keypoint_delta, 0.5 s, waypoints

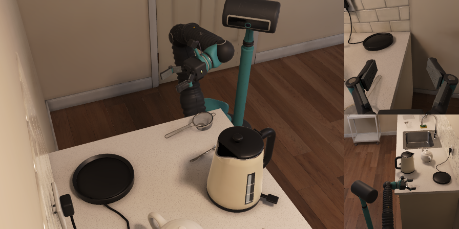R -15 778 1080, -82 19 -55, -54 8 84, 88. Camera 1824, -1 65 76, 100 1 0

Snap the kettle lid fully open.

R563387379557563504554545423
